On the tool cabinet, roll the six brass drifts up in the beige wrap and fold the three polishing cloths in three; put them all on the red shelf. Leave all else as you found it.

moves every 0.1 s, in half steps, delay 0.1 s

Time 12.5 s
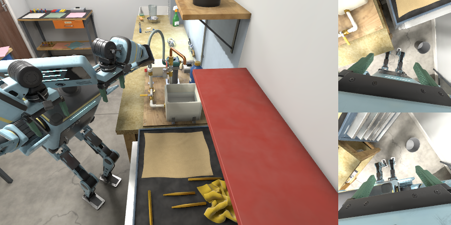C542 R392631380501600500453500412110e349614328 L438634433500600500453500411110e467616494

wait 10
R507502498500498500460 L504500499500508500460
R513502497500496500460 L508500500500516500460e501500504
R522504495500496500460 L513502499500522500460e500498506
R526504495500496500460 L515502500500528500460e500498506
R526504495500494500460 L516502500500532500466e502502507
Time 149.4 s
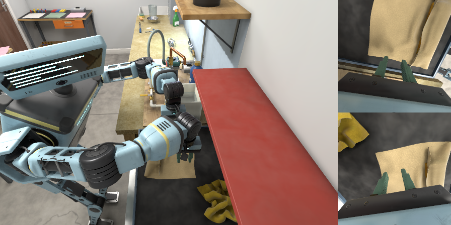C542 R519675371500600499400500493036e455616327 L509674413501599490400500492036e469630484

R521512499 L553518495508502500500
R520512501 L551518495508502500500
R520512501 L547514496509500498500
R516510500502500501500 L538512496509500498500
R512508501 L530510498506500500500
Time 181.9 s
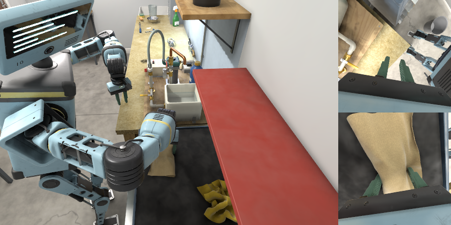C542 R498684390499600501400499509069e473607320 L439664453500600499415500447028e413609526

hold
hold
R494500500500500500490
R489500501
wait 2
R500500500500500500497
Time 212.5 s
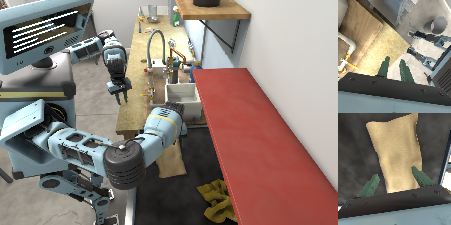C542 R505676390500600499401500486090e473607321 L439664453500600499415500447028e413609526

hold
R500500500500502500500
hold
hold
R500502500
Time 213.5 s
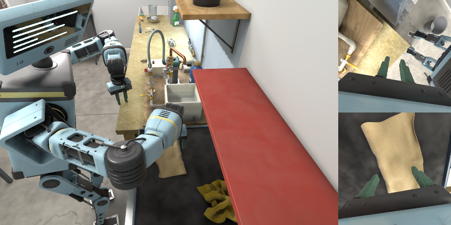C542 R505679390500600499401500490090e474608321 L439664453500600499415500447028e413609526

R500512500
R500512500501500498500
R500512500
R500512500
R500510500
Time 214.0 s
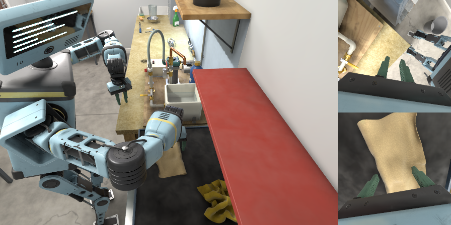C542 R505682390501600500401501490090e474609322 L439664453500600499415500447028e413609526

R500510500
R500508500
hold
R502500501502500501500
hold
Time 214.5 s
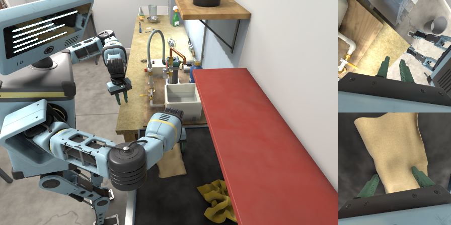C542 R505684390500600500401500490090e474610322 L439664453500600499415500447028e413609526

hold
R506500502500500500460
R512502501500500500460
R516502502500500500460
R518502503500500500460
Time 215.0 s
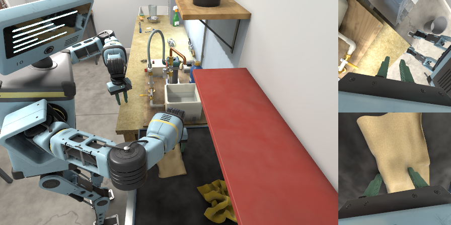C542 R508684390500600500401500490059e474610323 L439664453500600499415500447028e413609526

R518500503500500500490
R516502500500500500490
R510502501500500500490
R504502501500500500490
hold
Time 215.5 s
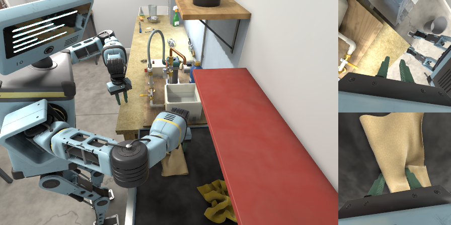C542 R511684391500600500401500490054e475611324 L439664453500600500415500447028e413609526

hold
hold
hold
hold
hold
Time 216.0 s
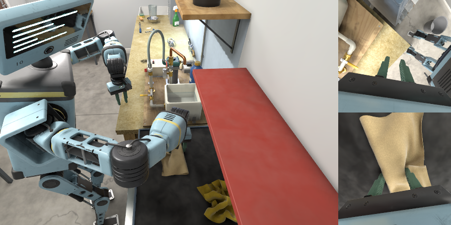C542 R511684391500600500401500490054e475611324 L439664453500600499415500447028e413609526

hold
hold
hold
hold
hold
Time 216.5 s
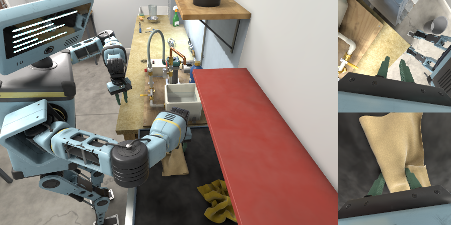C542 R511684391500600500401500490054e475611324 L439664453500600499415500447028e413609526

hold
hold
hold
hold
hold
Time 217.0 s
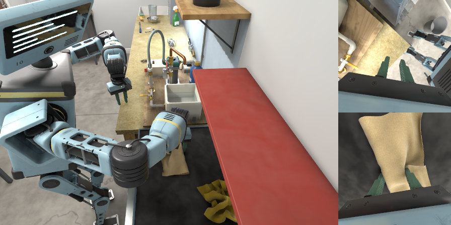C542 R511684391500600500401500490054e475610324 L439664453500600499415500447028e413609526

hold
hold
hold
hold
hold
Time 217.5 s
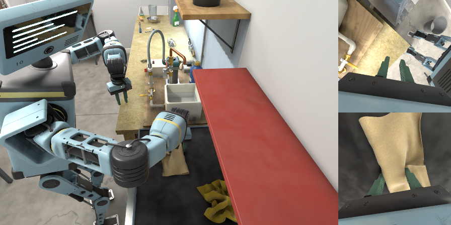C542 R511684391500600500401500490054e475611324 L439664453500600499415500447028e413609526

hold
hold
R501502498499500502500
hold
hold
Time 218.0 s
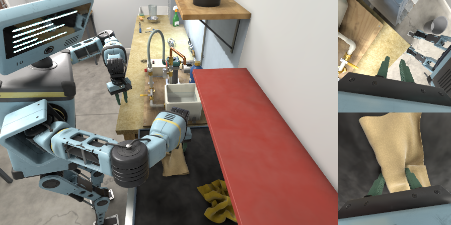C542 R511684391501600500401501490055e475610324 L439664453500600499415500447028e413609526

R500500500
R500496500
R500494500
R498492499
R500492500
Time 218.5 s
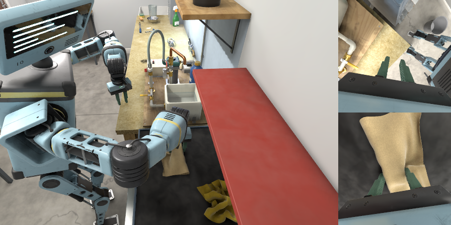C542 R511683390500600500401500490054e475610324 L439664453500600499415500447028e413609526

hold
hold
hold
hold
R500492500
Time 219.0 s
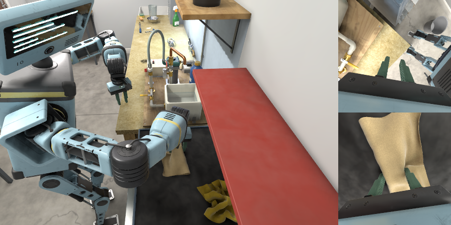C542 R511683390500600500401500490054e475610324 L439663453500600500415500447028e413609526

R500490500
R500488500
R498490501
R499492502
R500492500
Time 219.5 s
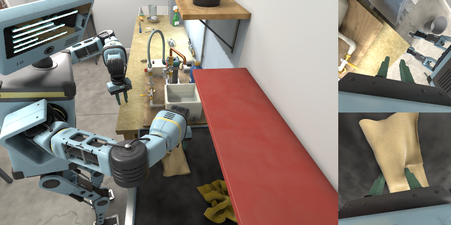C542 R511681391500600500401500490054e475610324 L439663453500600500415500447028e413609526

hold
hold
hold
R498494499499500498500
R496490501500500494500
R494484500500500492500
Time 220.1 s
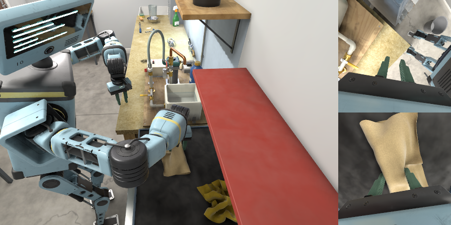C542 R511680390502600500401502489054e475609323 L439664453500600499415500447028e413609526

R494484500501500490500e492484490
R494484500501500488500
R492482500501500488500
R490482497501500490500
R490484499501500490500
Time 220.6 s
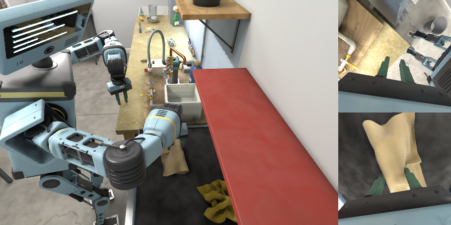C542 R509677390512599501401512490053e472606320 L439664453500600499415500447028e413609526

R488490499501500490490
R488496499501500490460
R488494499500500492460
R492496500499500496460
hold
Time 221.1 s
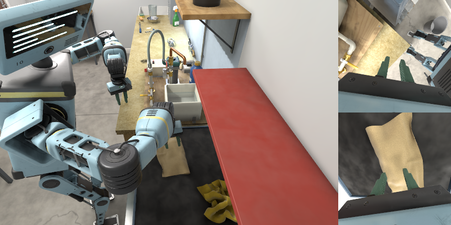C542 R506674390521598502403521490045e471606317 L439664453500600499415500447028e413609526

R500500500500500500462
hold
R500500500
hold
hold
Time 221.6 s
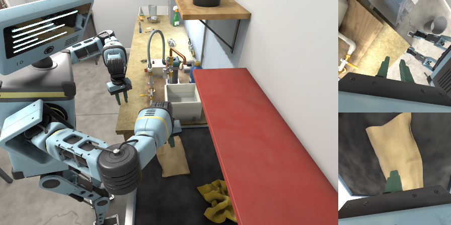C542 R506674390521598501403521490000e471606317 L439664453500600499415500447028e413609526

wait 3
R500500500500498500540
R500500500499492502540
R498500499498484506540
R498500499496476507540
R499500498496470507540
R498500499496466509533
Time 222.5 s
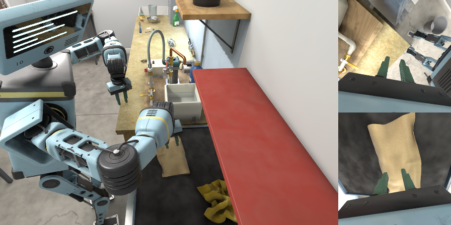C542 R505674390517599502405517475050e471606317 L439664453500600499415500447028e413609526

R499500498496464509500
R499500498496464509500
R498500499497464510500
R498500499497464510500
R499502498496466509500
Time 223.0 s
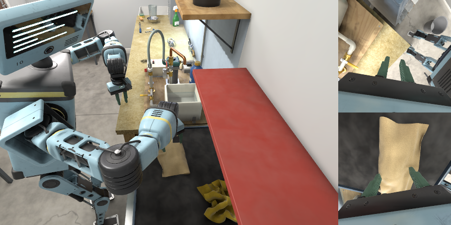C542 R505674390507600503417508444076e471607318 L439664453500600499415500447028e413609526

R499502498496466509500e505494512
R498500499496464509500
R500500500497464505500
R498502499499464502500
R501502498500462500500
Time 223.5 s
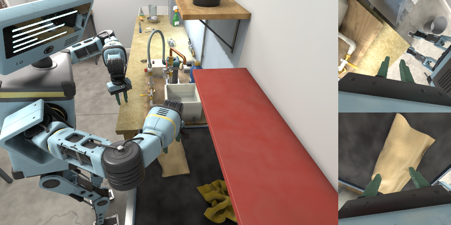C542 R505674389500600500440500420076e473607320 L439664453500600499415500447028e413609525

R501502498500462500500
R500502500500464500500
R500502500500464500500
R500504500500462500500
R500504500502462501500
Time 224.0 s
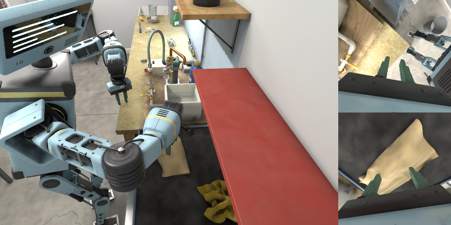C542 R505675389500600500472500404076e473608320 L439664453500600499415500447028e413609525

R500502500502464501500e500498500
R500502500500466500500
R500502500500468500500
R500502500500472500500
R500502500500480500500
